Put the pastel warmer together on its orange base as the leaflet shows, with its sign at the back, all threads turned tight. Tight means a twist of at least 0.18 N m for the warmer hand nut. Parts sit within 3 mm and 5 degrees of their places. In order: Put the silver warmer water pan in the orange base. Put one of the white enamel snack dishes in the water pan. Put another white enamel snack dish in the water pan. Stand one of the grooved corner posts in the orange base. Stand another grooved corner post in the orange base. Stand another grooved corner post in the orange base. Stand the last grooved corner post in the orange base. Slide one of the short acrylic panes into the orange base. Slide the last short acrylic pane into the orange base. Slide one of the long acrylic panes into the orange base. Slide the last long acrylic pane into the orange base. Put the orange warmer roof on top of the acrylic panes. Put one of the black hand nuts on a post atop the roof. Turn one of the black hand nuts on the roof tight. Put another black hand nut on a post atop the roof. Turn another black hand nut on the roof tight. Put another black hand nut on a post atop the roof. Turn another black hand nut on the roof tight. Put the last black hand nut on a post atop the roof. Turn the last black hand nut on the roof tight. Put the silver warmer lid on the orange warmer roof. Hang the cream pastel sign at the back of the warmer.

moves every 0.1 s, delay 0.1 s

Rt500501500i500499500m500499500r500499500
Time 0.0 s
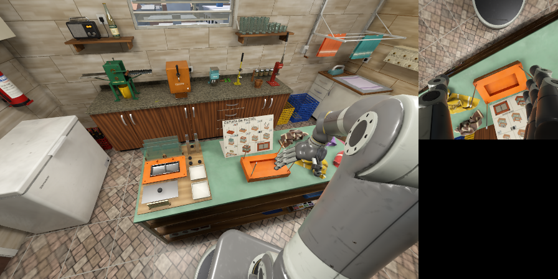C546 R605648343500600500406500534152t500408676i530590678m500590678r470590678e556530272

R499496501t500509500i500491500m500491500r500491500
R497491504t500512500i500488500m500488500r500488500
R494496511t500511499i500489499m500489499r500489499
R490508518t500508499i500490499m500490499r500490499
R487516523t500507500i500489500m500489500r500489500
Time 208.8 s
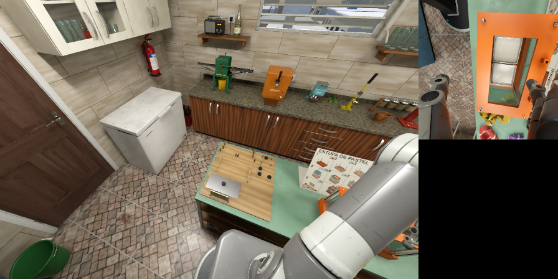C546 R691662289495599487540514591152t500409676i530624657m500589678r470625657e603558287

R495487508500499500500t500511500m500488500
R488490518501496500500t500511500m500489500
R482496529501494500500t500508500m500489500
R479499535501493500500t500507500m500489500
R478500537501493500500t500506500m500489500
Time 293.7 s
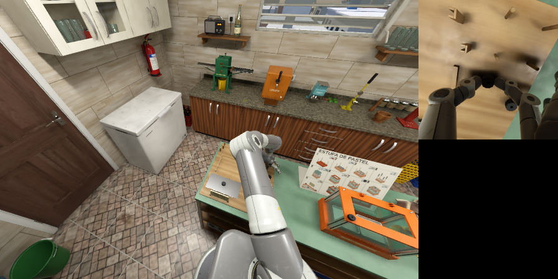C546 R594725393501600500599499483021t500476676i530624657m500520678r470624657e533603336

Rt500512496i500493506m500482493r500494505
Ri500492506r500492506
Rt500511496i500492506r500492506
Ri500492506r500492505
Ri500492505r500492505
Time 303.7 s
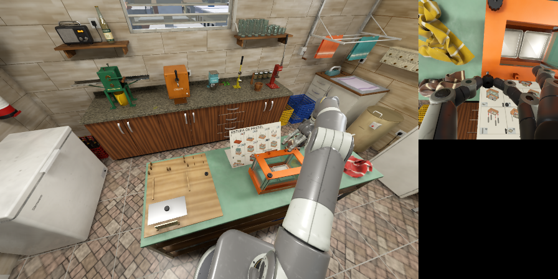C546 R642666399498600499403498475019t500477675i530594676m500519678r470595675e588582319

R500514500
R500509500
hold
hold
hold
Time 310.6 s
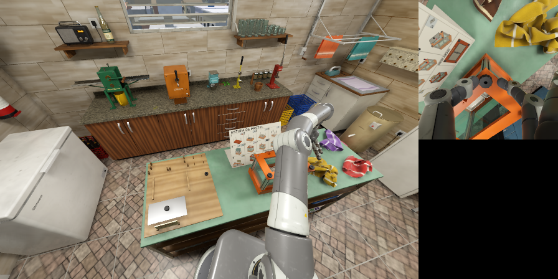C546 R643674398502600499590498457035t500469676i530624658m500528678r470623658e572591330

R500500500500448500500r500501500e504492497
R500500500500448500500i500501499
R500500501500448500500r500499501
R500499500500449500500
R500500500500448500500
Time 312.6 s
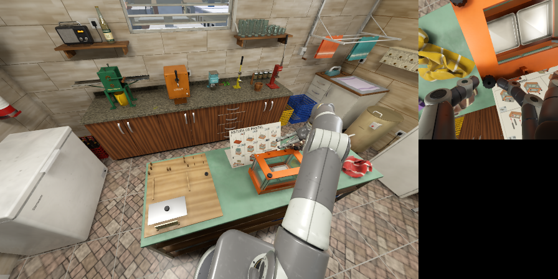C546 R642674399498600500401498516035t500470676i530623659m500528678r470625657e588583320

R499501499t500510500m500489500
Rt500502500m500499500
R499501500t500505499i500501499m500493498r500499501
R500500500499503501500t500509497i500498502m500486495r500495504
R500500500499508501500t500516495i500494505m500476491r500491507
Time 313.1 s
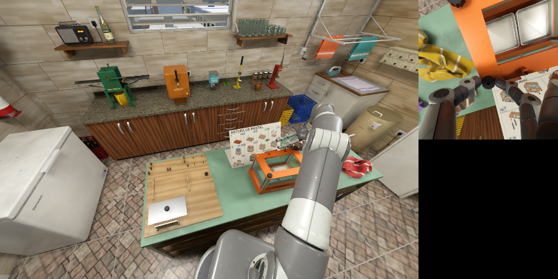C546 R642675399498600500402498517024t500475675i530622660m500522677r470624657e588584320

R501500500500516500500i500492506r500492507e495501503
R501500500500525499500i500491506r500492506
R500500500500536499500i500494504m500479492r500492506
R501500500500546500500i500498501r500492506
R501500501500550500500r500492505
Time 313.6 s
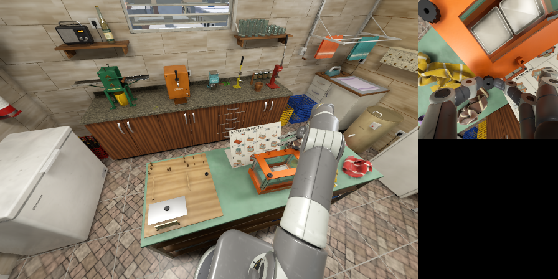C546 R642674399498600501421498561019t500478675i530606672m500520677r470612667e585583321

R502500501500551500500
R502500500500551499500
R502500500500551499500i500504497r500496502
R503500500500551500500r500494503e488504506
R503500499500551500500
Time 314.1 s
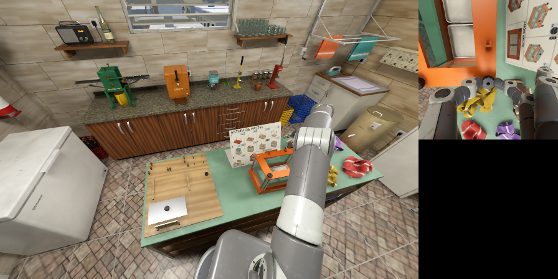C546 R642674399500600502507498600019t500478675i530602674m500520677r470604672e580584324

R503500499500551499500r500495502
R503500498500551499500r500496502
R503500498500552500500r500496502
R503500498500552500500
R503500497500553500500
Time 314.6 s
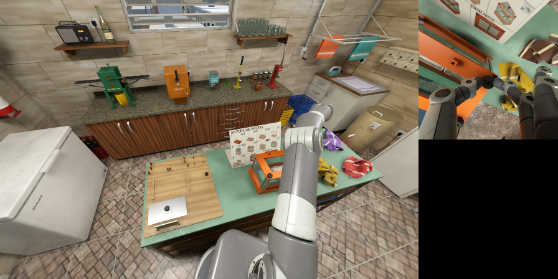C546 R642674399501600502587498549019t500478675i530601674m500519677r470596676e574587327

R503500497500554500500e492513508
R503501497499554500500
R502500497499553499500
R502500497500553499500
R501501497500554500500
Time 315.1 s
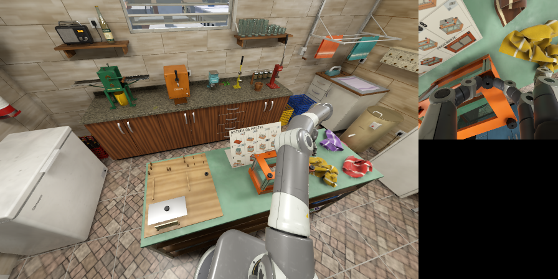C546 R642674399502600499588497452019t500477675i530601674m500519677r470595676e571594331

R501501497500554500500
R500501497500553500500
R500500497499553500500
R500501498499554500500
R500501498500554500500e499514504
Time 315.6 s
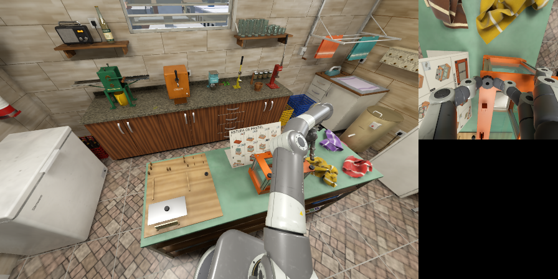C546 R642674399501600497503497400018t500477675i530601674m500518677r470595676e570600332

R499500499500553500500
R499501499500547500500
R500501499500537500500
R500500500500523501500
R500501500500509501500
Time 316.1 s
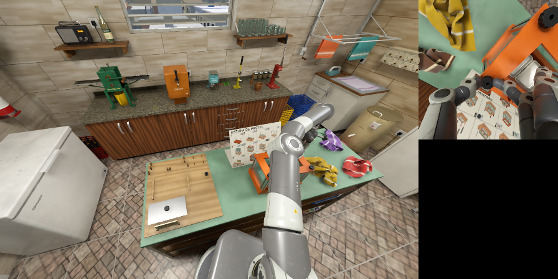C546 R642674399499600498427498432019t500477675i530601674m500519677r470595676e570604334

hold
hold
Rt500507498i500503498m500490497
R500500500500498500500t500501500i500501500m500499500
R500500500500491500500t500498500m500501500
R500500500500482500500t500497500m500502500
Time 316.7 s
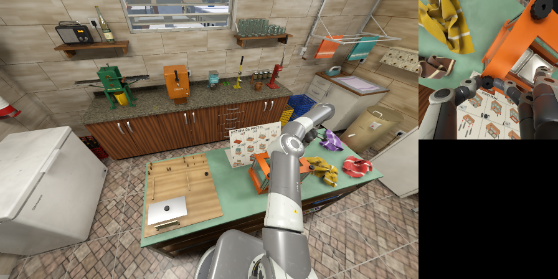C546 R642674399498600498427497432020t500476676i530601675m500520678r470595676e570604334

R500499500500467500500t500496500m500503500
R500498500500454500500t500495500i500507496m500506500r500508496
R500499499501449500500i500513491m500507500r500517491e498491499
R501499499501448500500i500511492m500505500r500519489
R500499500500448500500i500510493r500515490
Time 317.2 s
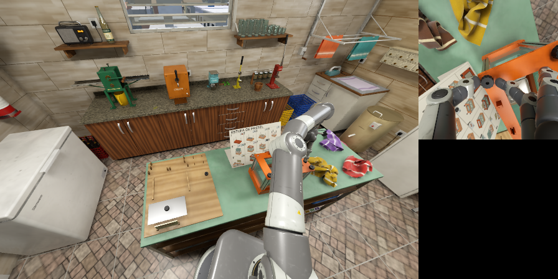C546 R642674399500600498493498400032t500471676i530609669m500527678r470607671e570599333

R500499500500448500500i500512491
R501500500500448500500i500511491r500506495
R500500500500448500500r500506495
R500499501500448500500e501491497
R500499500500448500500i500504496
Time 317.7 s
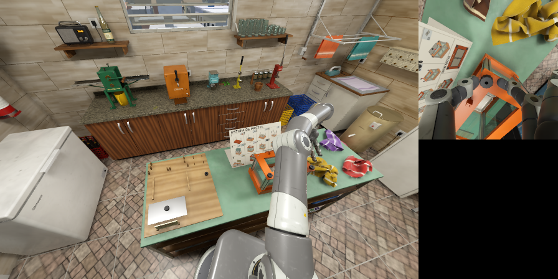C546 R642674399501600499580498441035t500470676i530621660m500528678r470615665e572593331

R500500500500448500500r500505496
R500500500500448500500i500504496r500505496
R500499500500449500500r500505496
R500500500500449500500i500503497r500505496
R500500500500448500500r500505495
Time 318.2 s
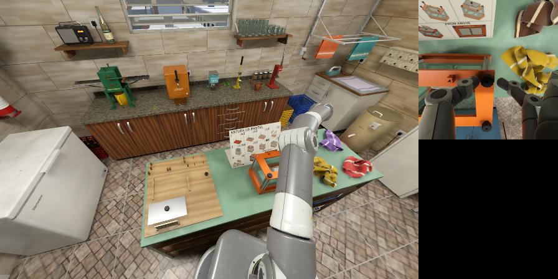C546 R643674399502600501593498535035t500470676i530621660m500528678r470620661e575588327

R500500500500448500500r500504496e507495495
R500499500500448500500r500504496
R499500500500448501500i500503497
R500499500500448500500
R500500500500449500500
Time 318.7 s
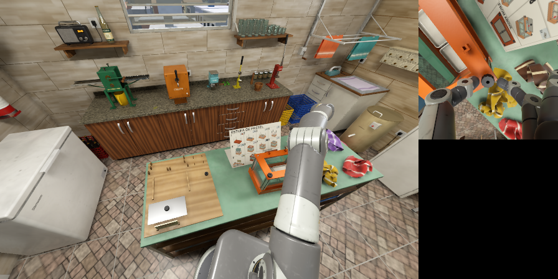C546 R642674399500600502520498598035t500470676i530620661m500528678r470621660e580584324

R499500500499449500500i500503497
R500500499499448500500
R500500500500448500500i500503497
R500500499500448500500i500506494r500505496e507499497
R499499499500449500500
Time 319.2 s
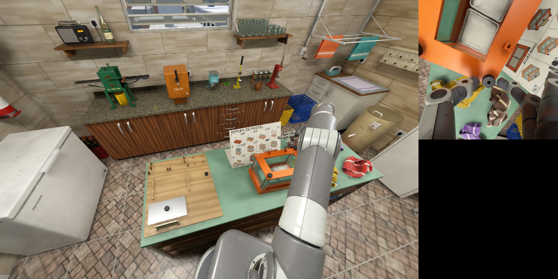C546 R642674399499600501428498570035t500470676i530618663m500528678r470621660e585583321

R499500500500457500500
R500500500500468500500r500501499
R501500500500482501500
R500500500500494500500
R499500500500499500500
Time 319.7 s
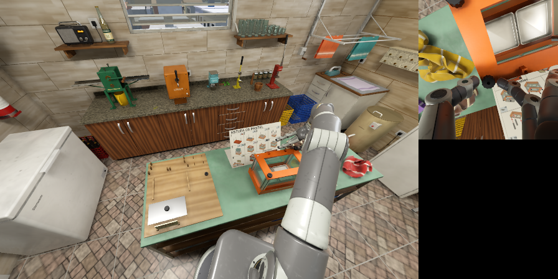C546 R642674399498600500401498516035t500470676i530619662m500528678r470625656e588583320

hold
hold
R501501500t500502500m500498500
Rt500511500m500490500
Rt500505500m500496500
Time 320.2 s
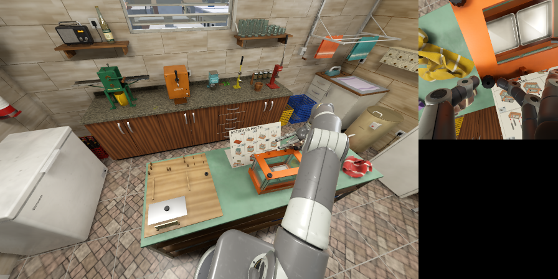C546 R642674399498600500401498516033t500471676i530619662m500527678r470625656e588584320

R500501500500501500500t500504499i500505496m500494499r500497502
R501501500500504500500t500508497i500501499m500486495r500494505
R500500500500508500500t500514495i500497502m500478492r500493506
R500500500500516500500t500512496i500493506m500482493r500492506
R501499500500525500500i500493505m500481493r500492506
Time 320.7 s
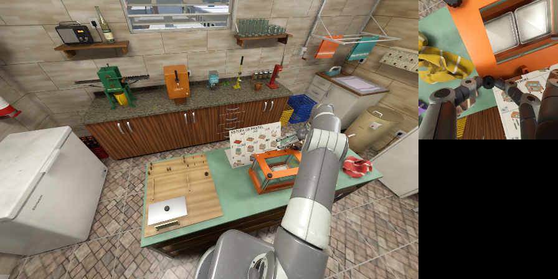C546 R642675399498600500403498525019t500478675i530615665m500520677r470619661e587584320

R501499500500536500500t500512495i500496503m500481492r500492506
R501500500500546500500i500497502m500480492r500492505
R501500500500550499500i500495503r500492505e488500506
R502499500500551499500i500497502r500492505
R502499501500551500500i500497502r500492505
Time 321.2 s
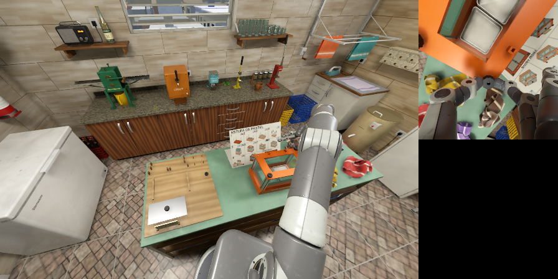C546 R642675399499600501450498586019t500478675i530608670m500520677r470607670e583584323

R502500500500551500500i500496502r500492505
R503500500500551499500i500498501r500493504
R503500500500551499500
R503500499500551499500i500497501e489506507
R503500499500551500500
